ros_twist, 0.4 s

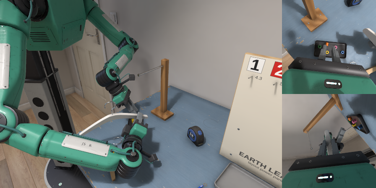R 481 -298 123, 2 100 7, -50 7 -86, 17. L 445 -182 71, 55 -1 -84, -1 -100 1, 19. Camera 573 -857 554, -12 86 -50, 99 11 -4

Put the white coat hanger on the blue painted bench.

right_twist: {linear: {x: 0.160, y: 0.002, z: 0.030}, angular: {x: -0.51, y: -0.24, z: -0.23}}
right_gripper: {position: 0.000}
left_twist: {linear: {x: -0.027, y: 0.011, z: 0.048}, angular: {x: 0.00, y: 0.00, z: 0.00}}
left_gripper: {position: 0.019}
